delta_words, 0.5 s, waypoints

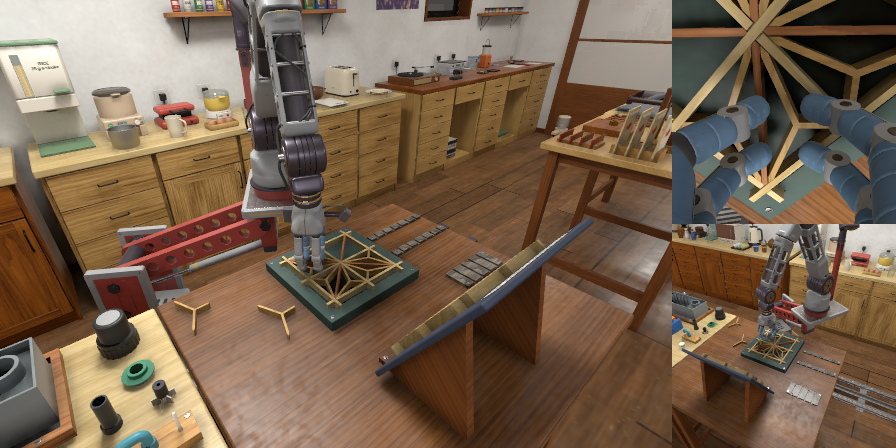R -66 485 671, 1 100 3, -9 3 -100, 19, tips 18 -17 146, 18 19 146, -18 18 147, -18 -17 146. Base. Camera 1335, -1 50 86, 100 2 0

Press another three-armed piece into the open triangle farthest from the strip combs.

R right 1 away 15 tipnear 1 close 1t501499500i500499500m500499500r500499500 B500500500
